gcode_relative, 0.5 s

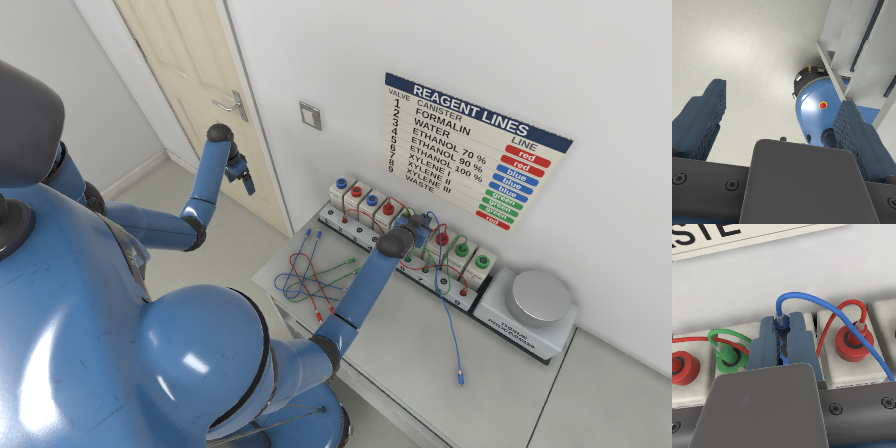R 711 -187 209, 88 0 -47, 0 -100 0, 12. L 500 427 161, 0 0 -100, 0 -100 0, 94. Base. Camera 109 -391 1065, 41 39 -82, 62 -78 -6

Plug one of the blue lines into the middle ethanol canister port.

T1 G91 G1 X0.0 Y0.0 Z0.0 A0.0 B0.0 C0.0 S0.0
